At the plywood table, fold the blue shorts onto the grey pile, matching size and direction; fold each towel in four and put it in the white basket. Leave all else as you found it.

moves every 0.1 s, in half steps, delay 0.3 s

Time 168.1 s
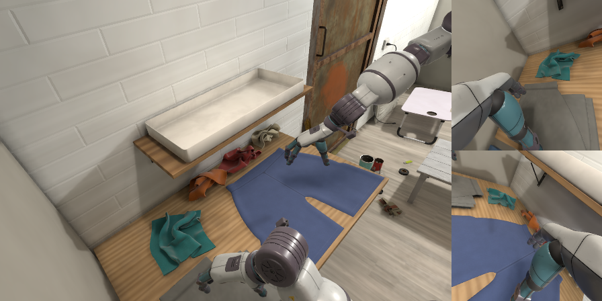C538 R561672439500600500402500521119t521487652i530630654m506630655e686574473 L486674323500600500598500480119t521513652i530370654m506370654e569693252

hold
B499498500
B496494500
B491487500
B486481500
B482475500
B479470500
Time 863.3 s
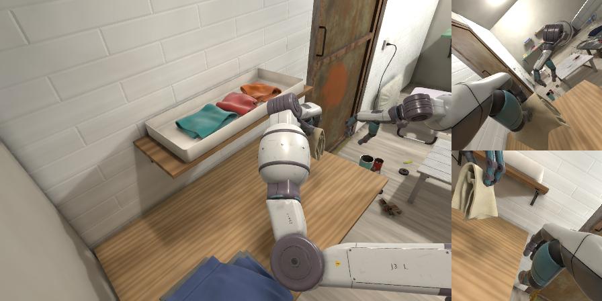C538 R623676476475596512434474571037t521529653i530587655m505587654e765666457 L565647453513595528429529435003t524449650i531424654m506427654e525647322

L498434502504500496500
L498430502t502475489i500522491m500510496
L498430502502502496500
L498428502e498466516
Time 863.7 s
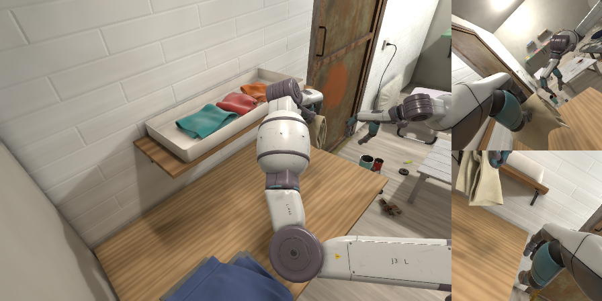C538 R623676476475596512434474571037t521529653i530587655m505587654e765666457 L564633454515594530430531436003t523449650i529425655m506427654e525642325

L498430504502500496500i499523491
L498428502
L498432502502500498500t502474489
L498432502504500498500
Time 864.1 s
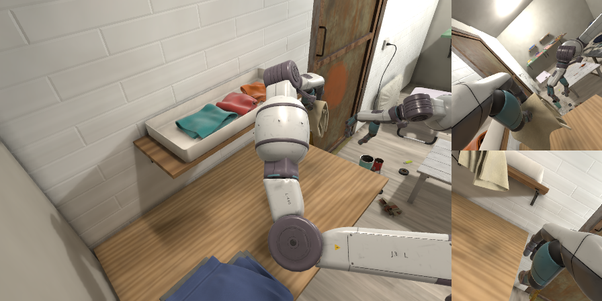C538 R623676476475596512434474571037t521529653i530587655m505587654e765666457 L564619454517593532430534437002t524449651i530425655m505428654e525636329

L496436502
L492436503502498496500m501510496e502464518
L489436505502498496500i499524490e503464514
L489440505502498496500e503466514
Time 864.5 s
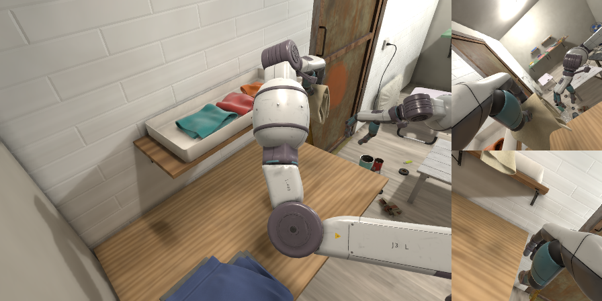C538 R623676476475596512434474571037t521529653i530587655m505587654e765666457 L564604455518592533431536438002t524449651i530424655m505428654e525629334

L489444505502498498500t502474488m501511495
L487444505504498498500
L487444505504498498500
L488448503502498498500
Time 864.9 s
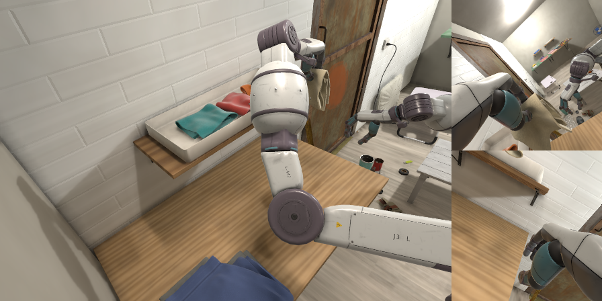C538 R623676476475596512434474571037t521529653i530587655m505587654e765666457 L562591456520592535432539437002t523449651i530424655m505428654e526622337

L489448505502496498500
L489452505
L494470501502498498500
hold
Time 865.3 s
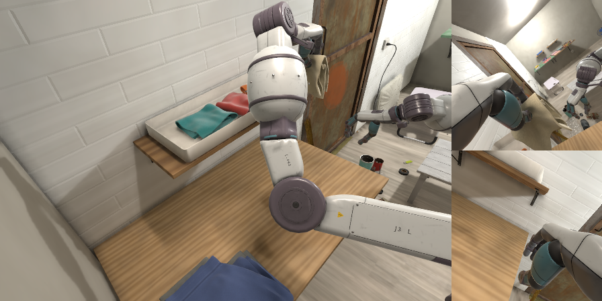C538 R623676476475596512434474571037t521529653i530587655m505587654e765667457 L559579457521591537434541437002t523449651i530424655m505429654e527616341

L500500500
hold
hold
hold
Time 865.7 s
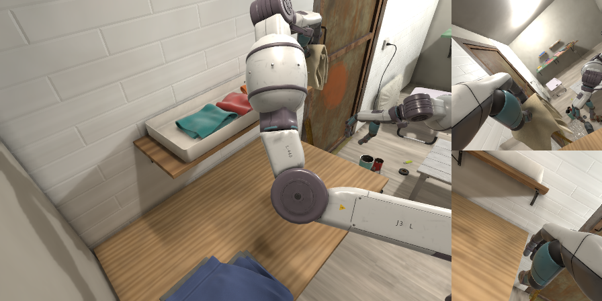C538 R623676476475596512434474571037t521529653i530587655m505587654e765667457 L558573458521590538435542437002t523449651i530424655m505429654e528612343

hold
hold
L500500500
hold
